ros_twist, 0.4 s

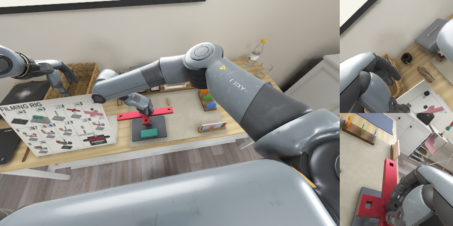R 479 53 171, 1 0 -100, -39 -92 0, 22, tips 17 25 124, 25 64 125, 6 64 125, -13 41 66. L 510 300 359, 0 0 -100, -100 1 0, 49, tips 17 -14 123, 27 -80 125, 6 -80 125, -13 -40 67. Base. Head -10 58. Camera 118 -11 704, 52 -9 -85, -17 -98 0

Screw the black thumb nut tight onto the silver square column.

right_twist: {linear: {x: 0.001, y: 0.001, z: 0.000}, angular: {x: 0.00, y: 0.00, z: 0.00}}
right_gripper: {position: 0.006}
right_thumb: {thumb_x: 0.002, thumb_y: 0.024, thumb_z: -0.005}
right_index: {index_x: -0.001, index_y: -0.005, index_z: -0.001}
right_middle: {middle_x: 0.000, middle_y: -0.007, middle_z: -0.003}
right_ring: {ring_x: 0.000, ring_y: 0.000, ring_z: -0.003}
left_twist: {linear: {x: 0.000, y: 0.000, z: 0.000}, angular: {x: 0.00, y: 0.00, z: 0.00}}
left_gripper: {position: 0.050}
left_thumb: {thumb_x: 0.000, thumb_y: 0.000, thumb_z: 0.000}
left_index: {index_x: 0.000, index_y: 0.000, index_z: 0.000}
left_middle: {middle_x: 0.000, middle_y: 0.000, middle_z: 0.000}
left_ring: {ring_x: 0.000, ring_y: 0.000, ring_z: 0.000}
cmd_vel: {linear: {x: 0.000, y: 0.000}, angular: {z: 0.000}}
head: {pan: 0.00, tilt: 0.00}
